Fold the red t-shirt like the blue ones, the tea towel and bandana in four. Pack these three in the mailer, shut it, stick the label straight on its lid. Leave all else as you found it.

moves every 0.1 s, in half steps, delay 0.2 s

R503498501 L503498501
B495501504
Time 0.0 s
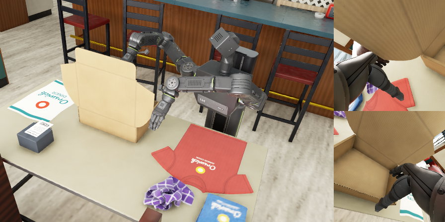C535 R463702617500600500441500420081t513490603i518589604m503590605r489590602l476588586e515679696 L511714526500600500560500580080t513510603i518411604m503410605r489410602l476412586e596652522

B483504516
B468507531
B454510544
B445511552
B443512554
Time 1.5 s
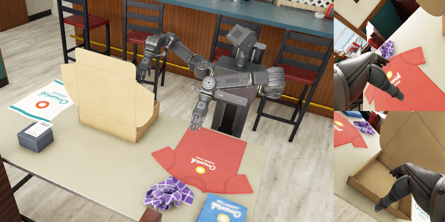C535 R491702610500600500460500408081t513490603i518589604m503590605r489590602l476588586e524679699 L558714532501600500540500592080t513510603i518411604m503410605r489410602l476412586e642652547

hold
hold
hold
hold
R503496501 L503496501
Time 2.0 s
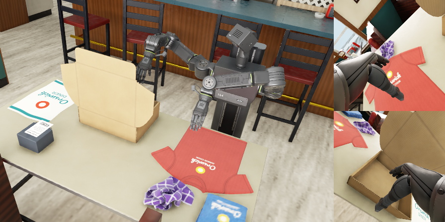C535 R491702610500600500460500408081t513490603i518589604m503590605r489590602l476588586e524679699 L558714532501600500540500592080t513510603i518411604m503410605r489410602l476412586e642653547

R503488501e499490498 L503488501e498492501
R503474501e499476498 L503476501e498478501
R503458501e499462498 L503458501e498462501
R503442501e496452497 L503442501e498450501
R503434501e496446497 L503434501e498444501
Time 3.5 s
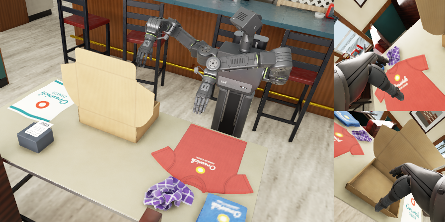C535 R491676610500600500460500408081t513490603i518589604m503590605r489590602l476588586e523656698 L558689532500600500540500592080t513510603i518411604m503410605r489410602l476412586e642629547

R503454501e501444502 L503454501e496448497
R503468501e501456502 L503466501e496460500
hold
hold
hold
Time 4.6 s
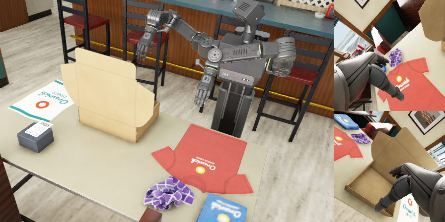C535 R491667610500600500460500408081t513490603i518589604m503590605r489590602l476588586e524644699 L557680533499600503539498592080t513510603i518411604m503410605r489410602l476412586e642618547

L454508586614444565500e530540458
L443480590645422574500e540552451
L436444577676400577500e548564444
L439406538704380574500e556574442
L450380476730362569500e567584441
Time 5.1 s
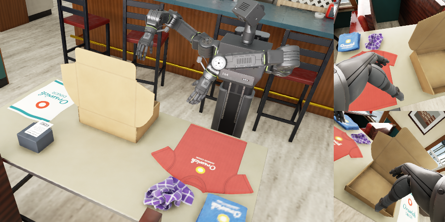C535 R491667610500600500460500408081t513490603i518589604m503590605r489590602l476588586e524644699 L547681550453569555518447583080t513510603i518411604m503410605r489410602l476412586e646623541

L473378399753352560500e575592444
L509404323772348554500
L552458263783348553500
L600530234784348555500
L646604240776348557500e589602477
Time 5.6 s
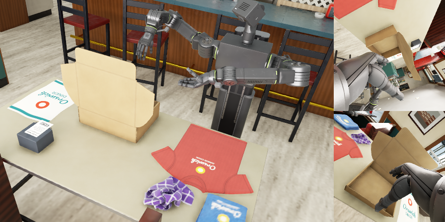C535 R491667610500600500460500408081t513490603i518589604m503590605r489590602l476588586e524644699 L538655530409467477540427445080t513510603i518411604m503410605r489410602l476412586e662642529

L680666276761348558500e592598487
L703704334737346555500e586588497
L708718397709348549500e575578502
L701710454678354537500e569566508
L682684497648366526500e562556511
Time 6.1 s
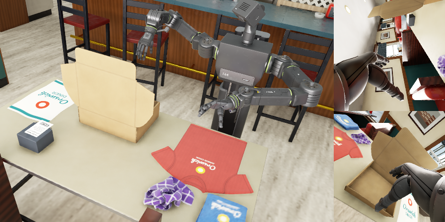C535 R491667610500600500460500408081t513490603i518589604m503590605r489590602l476588586e524644699 L569682487471555422592537492080t513510603i518411604m503410605r489410602l476412586e676657526

L658650525619384513500e548542511
L626614537590406506500
L591576534563432500500
L556544526537460497500
L527520513519480497500
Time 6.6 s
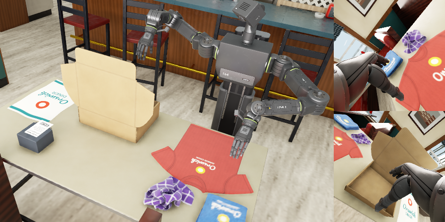C535 R491667610500600500460500408081t513490603i518589604m503590605r489590602l476588586e524644699 L602717489498599488551511585080t513510603i518411604m503410605r489410602l476412586e689668528

hold
hold
hold
hold
hold
L504498503
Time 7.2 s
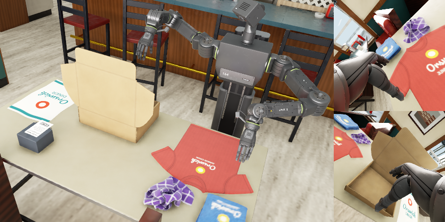C535 R491667610500600500460500408081t513490603i518589604m503590605r489590602l476588586e524644699 L607721491500600500539500592080t513510603i518411604m503410605r489410602l476412586e691670528

L505498502
hold
hold
L504498503
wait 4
R501508493501502497500e489508492
R499526476502502495500e474518480
R495550451502506490500e451538460
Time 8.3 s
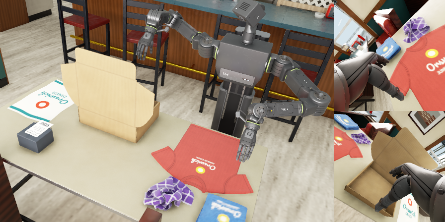C535 R491667610500600500460500408081t513490603i518589604m503590605r489590602l476588586e524644699 L607720492500600500539500592080t513510603i518411604m503410605r489410602l476412586e691670528

R496576421502508486500e433550440
R504598393503508483500e418560409
R519616365505508484500e411570386
R541626342507506487500e412572358
R565628323508506494500e420572334
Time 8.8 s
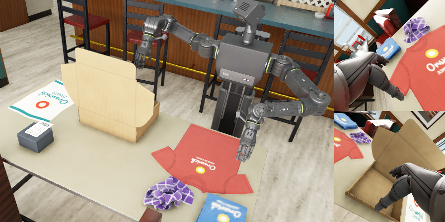C535 R490680597509600502457506410081t513490603i518589604m503590605r489590602l476588586e511653686 L607720492500600500539500592080t513510603i518411604m503410605r489410602l476412586e691670528

R592626314506502499500e435564315 Le502500499
R616616313503500505500e455556305
R635600324499496512500e476546303
R643582340495494516500e496534311 L503498501
R641566363491492518500e511524328
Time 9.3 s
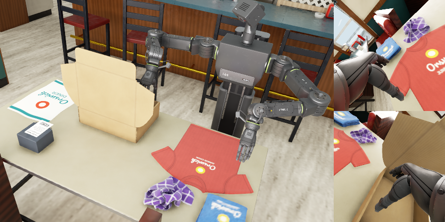C535 R502703566514599507455513412081t513490603i518589604m503590605r489590602l476588586e499664659 L607721491500600500539500592080t513510603i518411604m503410605r489410602l476412586e691670528

R632550388488490517500e522512350
R611536414488490515500e523504383
R582522440488492511500e521502418
R552512465
R526504485495498503500
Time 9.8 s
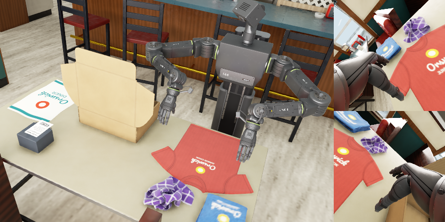C535 R529717537502600503459504409081t513490603i518589604m503590605r489590602l476588586e501669623 L607721491500600500539500592080t513510603i518411604m503410605r489410602l476412586e691670528

hold
hold
hold
hold
hold
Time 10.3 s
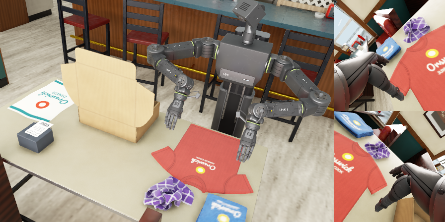C535 R534718534500600500460500408081t513490603i518589604m503590605r489590602l476588586e502669620 L607721491500600500539500592080t513510603i518411604m503410605r489410602l476412586e691670528

R502498504
R502496504
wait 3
R500502496t500502501i500498501m500498500r500498500l500499501 L501500497t500498501i500502501m500502500r500502500l500501501
R499506485t500507501i500493501m500492500r500492500l500495503 L501504493t500493501i500507501m500508500r500508500l500506503
R497514468t500511501i500488501m500488500r500488500l500491504 L498510483t500489501i500512501m500512500r500512500l500509504
R496522448t500512500i500488500m500488500r500488500l501491504 L495518473t500488500i500512500m500512500r500512500
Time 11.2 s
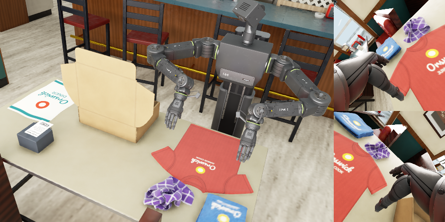C535 R534718534500600500460500408081t513490603i518589604m503589605r489590602l476588586e502669620 L607721491500600500539500592080t513510603i518411604m503411605r489410602l476412586e691670528

R494534431t500505501i500499500m500499500r500495500l500495502 L493528461t500495501i500501500m500501500r500505500l500504502
R491544421t501520500i500491501m500495500r500495500l500495502 L493536454t500480500i500509501m500505500r500505500l501505502
R490554420t500504500i500497500m500496500 L492546453t500497500i500503500m500504500
R490560422t500515499i500491500 L492552453t501485499i500509500
R488566428t499494499i500504499m500499500e541526439 L491560455t500506499i500497499m500501500
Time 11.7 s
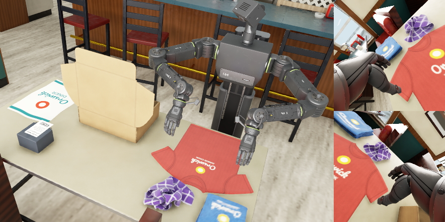C535 R533723523501600501460501408062t513504605i518578606m503579605r490577602l477578590e506672612 L606725485500600500539499592062t513496605i518422606m503421605r490423602l476421590e689672528

R488572432t500500499i500499500m500498500 L489566456i500499500m500501500
R485578440t500492500i500502500m500499500 L487574457e455532500
R484582447 L486578460
R486582460 L487578466
R487576471 L489574474
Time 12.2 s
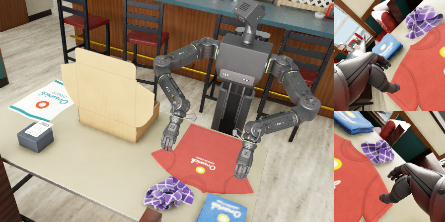C535 R530736508501600501460501408051t513509604i518572606m503573605r490574602l477575592e514677600 L604737476500600501539499592054t513493604i518427606m503426605r490426602l477425591e682678527

R493560481 L494558483
R495542491 L495542491
R498522496 L498522496
hold
R501502502 L500502500
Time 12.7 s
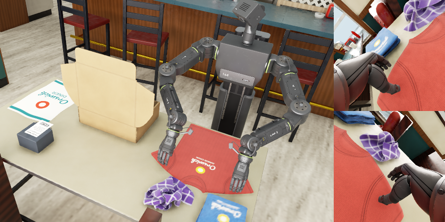C535 R528750502501600501460501408055t513506605i518573606m503573605r490574602l477575592e520684594 L602751470500600501539499592055t513494604i518427606m503427605r490426602l477425591e674684528

hold
hold
hold
hold
hold
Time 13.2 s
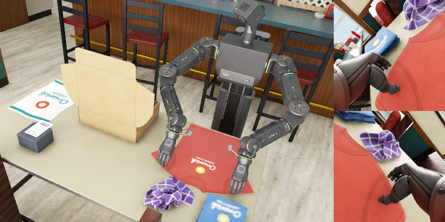C535 R528752501500600500460500408055t513506605i518573606m503573605r490574602l477575592e521685594 L601752470500600500539500592055t513494604i518427606m503427605r490426602l477425591e673685529

L500498504
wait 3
R503500505 L503500505
R504504507 L505502509
R505510509 L504508512
R505514509 L504512512
R504514507 L505516509
R503514505 L503514505
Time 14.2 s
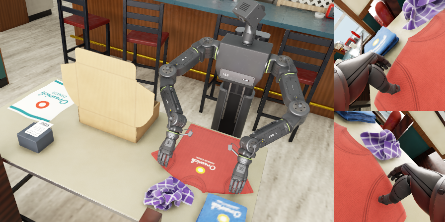C535 R528753502500600500460500408055t513506605i518573606m503573605r490574602l477575592e521686594 L602753471500600500539500592055t513494604i518427606m503427605r490426602l477425591e674685529

hold
hold
hold
hold
Rt500505500i500497500m500495500r500495500l500495500 Lt500494500i500503500m500505500r500505500l500506500
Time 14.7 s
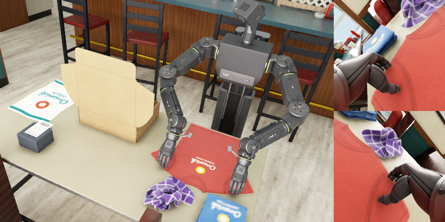C535 R528755503500600500460500408055t513506605i518573606m503573605r490574602l477575592e521687595 L602755471500600500539500592055t513494604i518427606m503427605r490426602l477425591e674686529

hold
Rm500495500r500495500l500495500 Lm500505500r500505500l500505500
Rt500504500i500496500m500495500r500495500l500495500 Lt500495500i500504500m500505500r500505500l500505500
Rt500504500m500495500r500495500l500495500 Lt500496500i500504500m500505500r500505500l500506500
Rt500504500i500496500m500495500r500495500l500495500 Lt500496500i500504500m500505500r500505500
Rt500504500i500495500m500495500r500495500l500495500 Lt500496500i500505500m500505500r500505500l500505500
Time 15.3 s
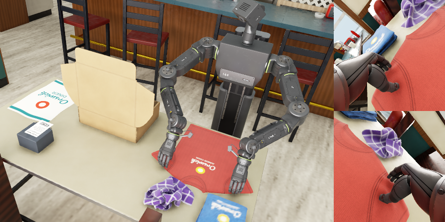C535 R528755503500600500460500408047t513510605i518570606m504568605r490568602l477569592e521687595 L602755471500600500539500592045t513489604i518430606m504432605r490432602l477432592e674686529

Rt500504500i500495500m500495500r500495500l500495500 Lt500496500i500505500m500505500r500505500l500505500
Rt500504500i500494500m500495500r500495500l500495500 Lt500496500i500506500m500505500r500505500l500505500
Rt500505500i500494500m500495500r500495500l500495500 Lt500496500i500506500m500505500r500505500l500505500
Rt500505500i500493500m500495500r500495500l500495500 Lt500496500i500507500m500505500r500505500l500505500
Rt500505500i500493500m500495500r500495500l500495500 Lt500496500i500507500m500505500r500505500l500505500
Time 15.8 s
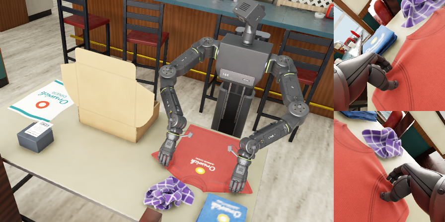C535 R528755503500600500460500408035t513514605i518563606m504560605r490560602l476560592e521687595 L602755471500600500539500592033t513484604i518437606m504440605r490439602l477440592e674686529

Rt500506500i500493500m500495500r500495500l501495500 Lt500496500i500507500m500505500r500505500l500505500
Rt500506500i500493500m500495500r500495500l501494500 Lt500495500i500507500m500505500r500505500l500505500
Rt500506500i500493500m500495500r500495500l500495500 Lt500495500i500507499m500505500r500505500l500504500
Rt500506500i500493500m500495500r500495500l500495500 Lt500495500i500507499m500505500r500505500l500505500
Rt500507500i500492500m500495500r500495500l500495500 Lt500495500i500507500m500505500r500505500l500505500
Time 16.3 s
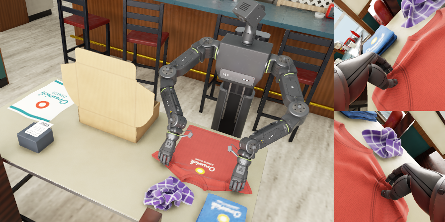C535 R528755503500600500460500408018t513521605i518553606m504552605r490552602l477552592e521687595 L602755471500600500539500592018t513478605i518448606m504448605r490448602l477448592e674686529

Rt500507499i500492499m500495500r500494500l500495500 L501500502t500495500i500505500m500505500r500505500l500505500
Rt499507499i500491498m500495500r500494500l500494500 Lt499494500i500506500m500505500r500505500l500505500
Rt499507500i500492498m500494500r500494500l500494500 Lt499494500i500507499m500506500r500505500l500505500
Rm500494500r500494500l500495500 Lt499493500m500506500r500506500l500505500
Rt499502499m500494499r500495500 Lt500492499i500506498m500506499r500506500
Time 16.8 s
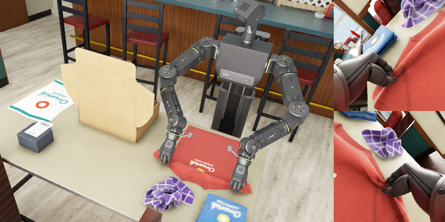C535 R528755503500600500460500408005t513528605i518544606m504545606r490545603l476545592e521687595 L602755471500600500539500592005t513473605i518455606m504454606r490454602l477455592e674686529

Rt500514495i499492497 Lt500488497i499506498m500504498
Rt503531486i497483492m501491495 Lt503471487i498515493m501509495
Rt506545474i496476487m501488492 Lt505457475i496523487m501513492
Rt507547469i495474484m501486491 Lt507454469i496527484m501514491
Rm500486491
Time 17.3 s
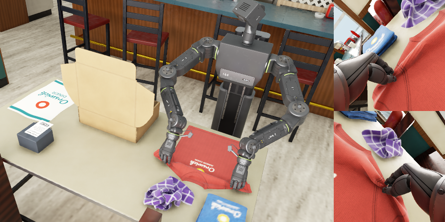C535 R528755503500600500460500408002t513528606i519542606m504542606r489539603l476540592e521687595 L602755471500600500539500592000t513471606i518458605m504458606r489461603l477460592e673686529

hold
hold
Lt506456470
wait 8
R501494502 L502494504
R502486504 L502486504
R503468505 L501468506
R506450508 L499450507e510472493
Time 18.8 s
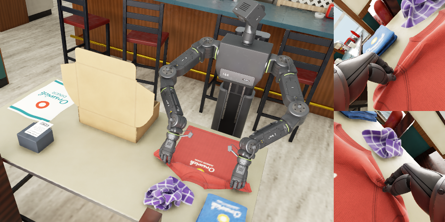C535 R528755503500600500460500408000t513530605i519543606m503543606r489539603l476540592e521687595 L602755472500600500539500592000t514469605i518458606m503458606r490461603l477460592e674686529

R506432508 L500432509
R508420507e482460505 L500420509
R505414506495500503500e479458508 L499414507495500503500
R505412504491500505500 L500412504491500505500
R502412504486500507500 L499410503486500507500
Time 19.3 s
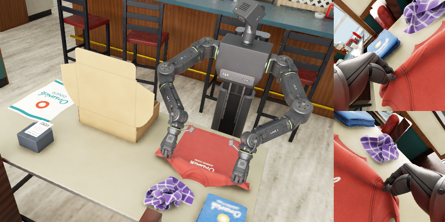C535 R529744503500600500460500408000t513530605i519542606m503543606r489539603l476540592e517681597 L602744473500600500539500592000t514469605i518458606m503458606r490461603l477460592e678680528

R501412502483500506500 L501412502484500508500
R500416500483500506500 L500418500483500506500
R499428498485500505500 L499428498485500505500
R499444498489500505500 L499444498488500504500
R499460498 L499462498
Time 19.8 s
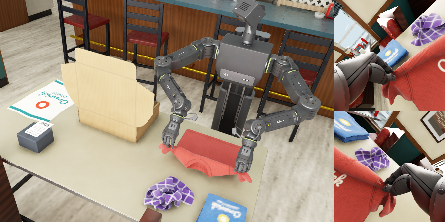C535 R529728503496600491460490409000t513530605i519542606m503543606r490539603l476540592e513676600 L601728472496600491539510592000t514469605i518458606m503458606r490461603l477460592e682675527

R500478500496500502500 L500478500496500502500
hold
hold
hold
hold
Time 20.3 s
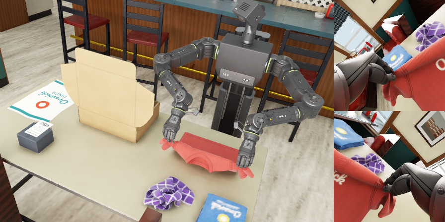C535 R529721503494599486461485409000t513530605i519543606m503543606r490539603l476540592e512673601 L601721472494599486539515591000t514469605i518458606m503458606r490461603l477460592e684673527

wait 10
R501490502498500501500 L501490502498500501500e499488498
R501480502496500502500e499488498 L501480502496500502500e502488499
R500458500491500505500e496480502 L502458499491500505500e505480497
R499438498488500506500 L500440500487500505500
R498420496483500506500 L499420498483500506500
R497406495481500507500 L498408496481500507500
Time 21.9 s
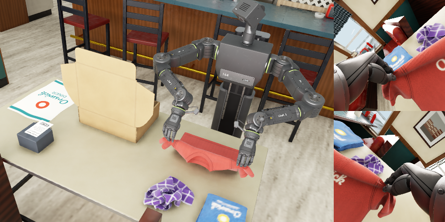C535 R529718502493598484461483410000t513530605i519543606m503543606r490539603l476540592e512672601 L601718471493599484539517591000t514469605i518457606m503458606r490461603l477460592e684671527

R497400495479500508500 L496398493480500510500
R496396493479500508500 L497396490479500508500
R497396490479500508500e496464502 L496396488479500508500
R496396488481500507500 L496396488481500507500e501464502
R495396487482500509500 L494396488482500509500e497466499
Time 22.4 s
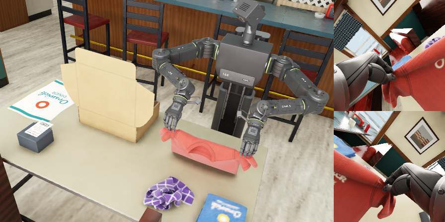C535 R528701501488595472462470413000t513530605i519543606m503543607r489539603l476540592e510667603 L600700470488595472537530588000t514469605i518457606m503458606r490461603l477460592e687666527

R493396486482500509500 L494398488482500509500e496462500
R492398484482500509500t507544470 L492398484481500507500
R494400483481500507500 L494400483481500507500
R494406483483500506500 L493406481483500506500
R494416483485500505500 L494416483486500507500
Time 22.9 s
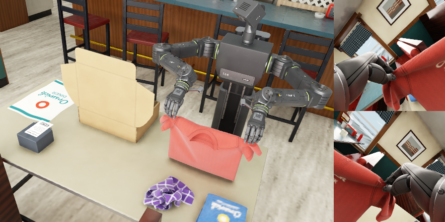C535 R527680497483590460464457417000t513531605i519543606m503543607r489539603l476540592e510659603 L599680466483590460535543583000t514469605i518457606m503458606r490461603l477460592e687659527

R494436488489500505500 L495436489489500505500
R495454491491500505500 L496454493491500505500
R498474496 L498474496
R500486500
hold
